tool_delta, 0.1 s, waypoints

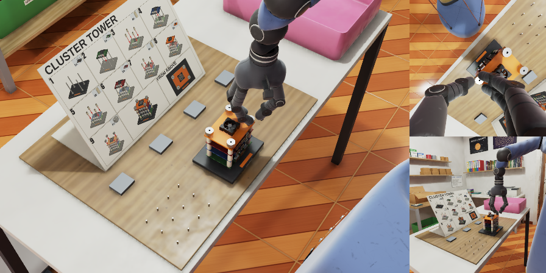R 114 944 821, -5 100 -1, -100 -5 -8, 10, tips 0 -18 177, 15 10 178, -15 19 179. Camera 1088, 0 78 62, 100 0 0

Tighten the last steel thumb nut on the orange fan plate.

R498501499500503428505t500499500i500507500m500499499
